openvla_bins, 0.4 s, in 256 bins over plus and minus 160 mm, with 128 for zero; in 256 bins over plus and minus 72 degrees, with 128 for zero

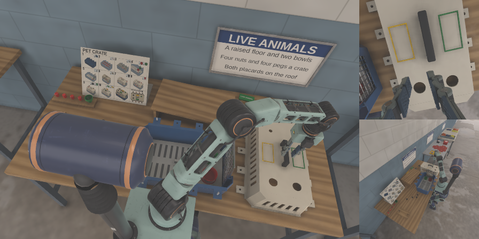R 480 144 1043, -6 58 81, 99 15 -3, 33. Base. Camera 1192, 5 -58 -81

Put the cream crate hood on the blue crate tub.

128 128 128 128 128 128 61 127 111 128
